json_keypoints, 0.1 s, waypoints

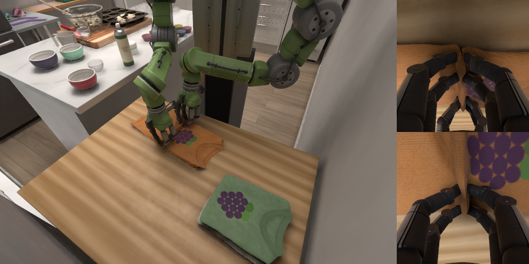R 300 -136 19, -2 1 -100, 41 91 0, 3, tips 18 -7 147, 18 12 147, -18 11 148, -18 -8 148. L 186 -84 23, 20 -10 -97, 42 91 0, 3, tips 18 5 146, 18 -13 146, -18 -11 148, -18 6 147. Base. Camera 739 138 578, -66 -20 -72, -28 96 -2
{"right": {"points": [302.2, -137.8, 139.1, 295.0, -146.8, 19.1, 304.6, -125.9, 19.2], "thumb": [18.3, -7.2, 146.8], "index": [18.4, 11.8, 147.2], "middle": [-18.4, 11.0, 147.5], "ring": [-18.4, -7.8, 147.6]}, "left": {"points": [161.6, -73.0, 139.7, 190.6, -74.2, 22.7, 181.1, -94.7, 22.7], "thumb": [18.3, 5.4, 146.5], "index": [18.4, -13.2, 146.4], "middle": [-18.4, -11.2, 147.7], "ring": [-18.4, 5.6, 147.3]}, "base": [0.0, 0.0, 0.000]}

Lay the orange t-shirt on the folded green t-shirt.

{"right": {"points": [303.4, -137.4, 141.1, 295.8, -145.5, 21.2, 303.8, -127.2, 21.1], "thumb": [18.3, 22.5, 127.4], "index": [18.4, -30.4, 117.6], "middle": [-18.4, -32.3, 117.1], "ring": [-18.4, 34.4, 116.2]}, "left": {"points": [161.0, -71.3, 141.7, 189.5, -73.5, 24.7, 181.1, -91.6, 24.7], "thumb": [18.3, -23.3, 127.8], "index": [18.4, 28.1, 119.8], "middle": [-18.4, 31.2, 118.3], "ring": [-18.4, -35.4, 116.3]}, "base": [0.1, 0.2, 0.000]}
